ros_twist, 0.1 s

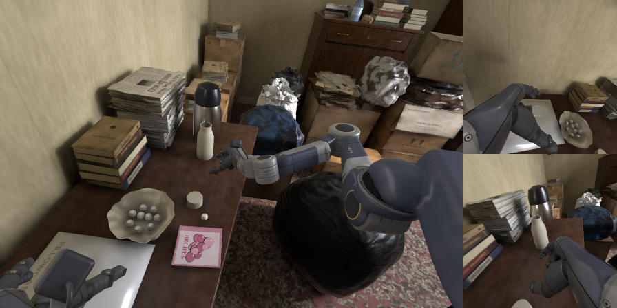R 478 -460 138, 74 -5 -67, -2 -100 5, 32, tips 14 14 124, 15 80 125, 6 44 74, -10 40 66, -22 39 60. L 592 31 342, 13 -77 -63, -99 -16 -1, 96, tips 15 12 123, 24 -105 124, 6 -106 125, -10 -40 66, -21 -39 60. Camera 394 149 676, 4 -79 -62, -99 -12 10

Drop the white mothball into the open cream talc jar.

right_twist: {linear: {x: -0.105, y: 0.192, z: -0.090}, angular: {x: 0.02, y: 0.01, z: 0.27}}
right_gripper: {position: 0.032}
right_thumb: {thumb_x: 0.000, thumb_y: 0.000, thumb_z: 0.000}
right_index: {index_x: 0.000, index_y: 0.000, index_z: 0.000}
right_middle: {middle_x: 0.000, middle_y: 0.000, middle_z: 0.000}
right_ring: {ring_x: 0.000, ring_y: 0.000, ring_z: 0.000}
right_little: {little_x: 0.000, little_y: 0.000, little_z: 0.000}
left_twist: {linear: {x: 0.000, y: 0.000, z: 0.000}, angular: {x: 0.00, y: 0.00, z: 0.00}}
left_gripper: {position: 0.096}
left_thumb: {thumb_x: 0.000, thumb_y: 0.000, thumb_z: 0.000}
left_index: {index_x: 0.000, index_y: 0.000, index_z: 0.000}
left_middle: {middle_x: 0.000, middle_y: 0.000, middle_z: 0.000}
left_ring: {ring_x: 0.000, ring_y: 0.000, ring_z: 0.000}
left_little: {little_x: 0.000, little_y: 0.000, little_z: 0.000}
